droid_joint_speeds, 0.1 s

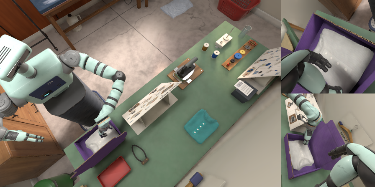R joints 94 93 -40 137 130 -86 66, 359 -170 360, 5 3 -100, 82 57 6, 81, tips 13 -10 103, 18 89 104, 3 90 105. L joints 71 46 -57 97 102 -87 -10, 521 97 87, 21 29 -93, 2 95 30, 45, tips 13 -10 104, 18 -68 105, 4 -68 105. Torso joints 219. Base. Camera 780 227 1078, -30 21 -93, 66 75 -5

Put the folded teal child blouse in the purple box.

[0.01, -0.01, 0.00, 0.00, 0.00, -0.01, 0.01, 0.00, 0.000, 0.000, 0.000, 0.000, 0.000, 0.000, 0.000, 0.000, 0.000, 0.25, 0.10, -0.05, 0.07, 0.26, -0.28, 0.18, 0.44, 0.000, 0.000, 0.000, 0.000, 0.000, 0.000, 0.000, 0.000, 0.000, 0.000, 0.000, 0.000, 0.00]
